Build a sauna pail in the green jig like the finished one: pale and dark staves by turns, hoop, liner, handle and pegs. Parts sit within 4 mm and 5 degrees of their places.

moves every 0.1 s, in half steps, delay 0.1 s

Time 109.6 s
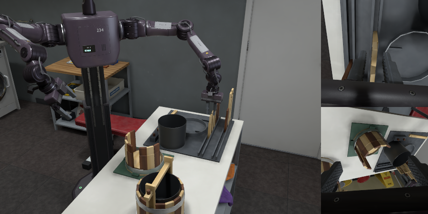C527 R407641535543583536498462592110e329564569 L570696620499600499407500538027e532590673

hold
hold
hold
hold
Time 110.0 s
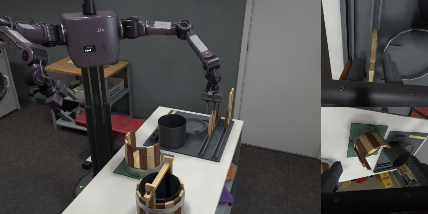C527 R404644529543582537498460591110e329565569 L567696614500600501408500538027e532590671

hold
hold
L499498503
hold
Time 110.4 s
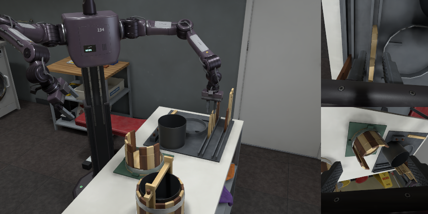C527 R406642534543583536498461592110e329564569 L569696619500600500407500538027e532590673

hold
R495500497 L493508492
L496520493
L497534497
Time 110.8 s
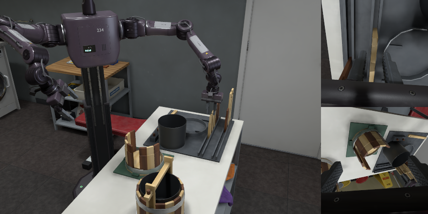C527 R405642532543582537498460592110e329564569 L568698616500600500407500538027e532591671

L497544499500500500473
L497538499
L497524499
hold
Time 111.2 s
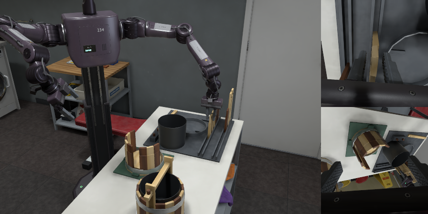C527 R406642532543583536498461592110e329564569 L568706616500600500407500538027e531594667

L496500501
hold
hold
hold
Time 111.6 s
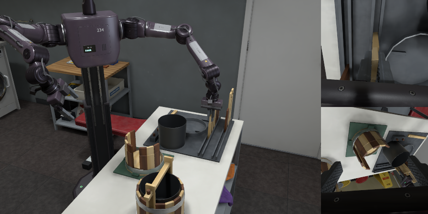C527 R406642532543583537498461592110e329564569 L568707616500600500407500538009e531595666

hold
hold
hold
L497496503
hold
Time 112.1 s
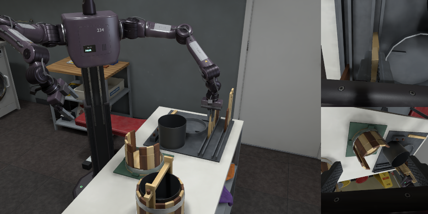C527 R406642532543583537498461592110e329564569 L568707616500600500407500538009e531595666

L497496503
hold
hold
L496476501
L496456501
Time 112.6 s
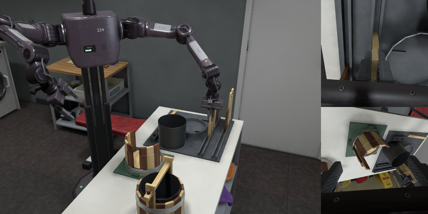C527 R406642532543583537498461592110e329564569 L568707616500600500407500538009e531595666

L491446497500494500500
L482446489500482500500
L462452468500454500500
L441462448500428500500
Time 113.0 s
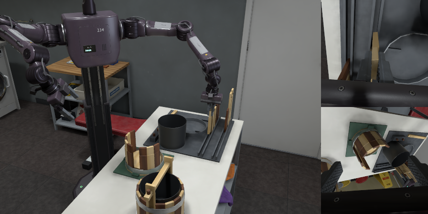C527 R406642532543583537498461592110e329564569 L566695614500600500404500527009e532590671

L429472437500416500500
L426478434500410500500
L426480434500408500500e494504449
L426480436500408500500e491504446
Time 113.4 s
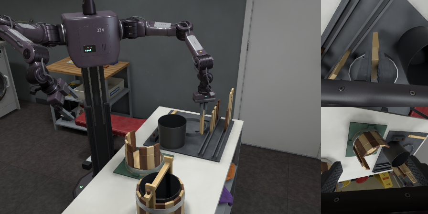C527 R406642532543583537498460592110e329564569 L551690600500600500407500464009e531591664

L426482436500408500500e487506441
L426486436500406500500
L424486435500406500500
L426486436500408500500e475496430
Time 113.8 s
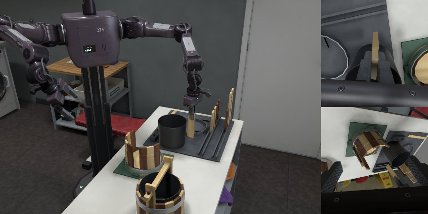C527 R406642532543583536498461592110e329564569 L537687587500600500445500417009e529592656

L426486436500408500500e469484426
L427486433500406500500e462486424
L426488436500406500500e458490423
L426490436499408498500e452492423
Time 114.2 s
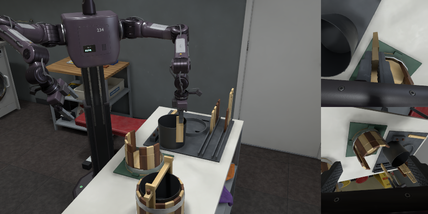C527 R406642532543583537498461592110e329564569 L521684572500600501512501401009e523590642

L427494438500408500500e447496423
L429500437498408501500e442498426
L437508443498418501500e441510435
L447516454500432500500
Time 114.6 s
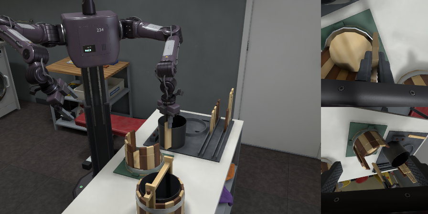C527 R405642532543583537498461592110e328564569 L505684557500600500573500432009e512588627

L466538473500456500500
L482554489500480500500
L493550498498492501500
L496536499
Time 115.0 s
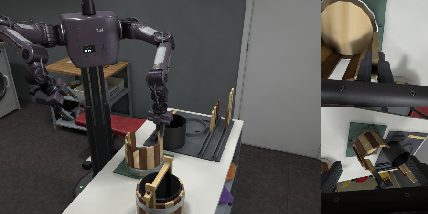C527 R405642532543582537498460592110e328564569 L497691549500600501592500461009e503595619

L496518499
hold
hold
hold
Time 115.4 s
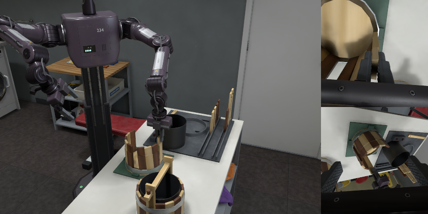C527 R406642532543583537498461592110e328564569 L496697549500600501593500462009e501598617

L500502506
L503508509
L503514508
L502518506
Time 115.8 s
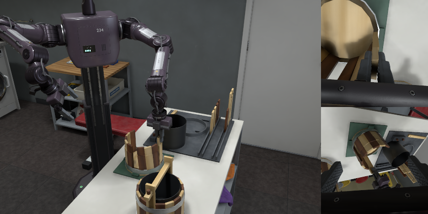C527 R405642532543582537498460592110e328564569 L496698550500600500593500462009e502599618

L502524506
L501528504
L499532504
L499538504
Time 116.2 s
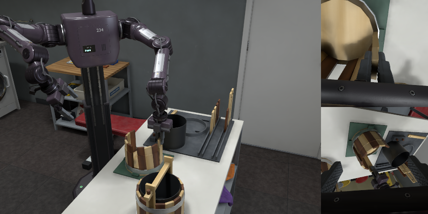C527 R405642533543582536498461592110e329564569 L497701550500600499592500462009e500601617

L502538506502500499500
hold
L502524506
hold
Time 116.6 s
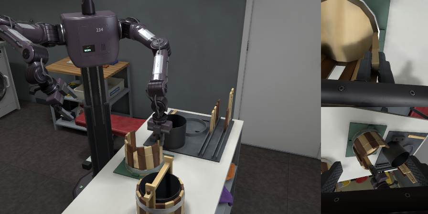C527 R405642532543582537498461592110e329564569 L497703550500600500592500462010e499602617

L500516506
L500500506
L500482506
L499466504
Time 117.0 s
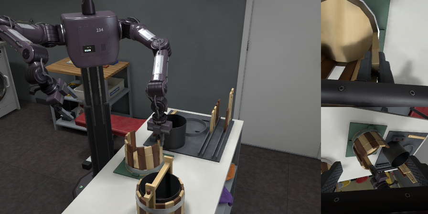C527 R405642532543582537498461592110e329564569 L496703550500600500592500462009e500602617

L497460503
L496472506
hold
hold
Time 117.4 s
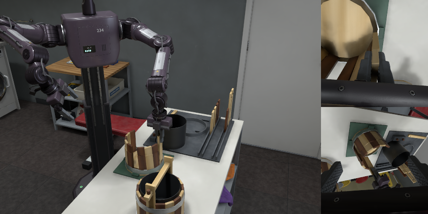C527 R405642532543582537498460592110e328564569 L496697549500600500592500462009e502598618

hold
hold
hold
L502498506
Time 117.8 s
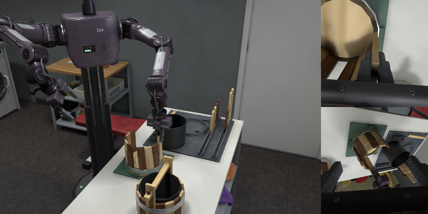C527 R405642532543582537498460592110e328564569 L496697549500600500592500462009e502598618

L503500508
L503500508
hold
hold
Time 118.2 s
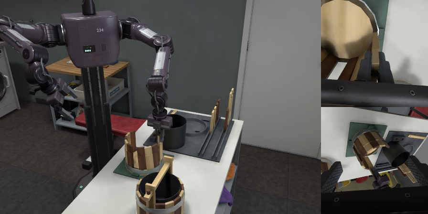C527 R405642532543582537498461592110e328564569 L497697550500600500592500462009e503599619

L500502506
L501504510
L501510508
L500516506
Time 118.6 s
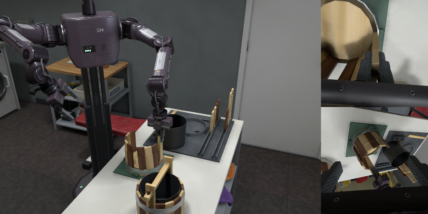C527 R405642532543582537498460592110e328564569 L497698550500600500592500462009e503599619

L499524504
L501528502
L499526504
L499518504
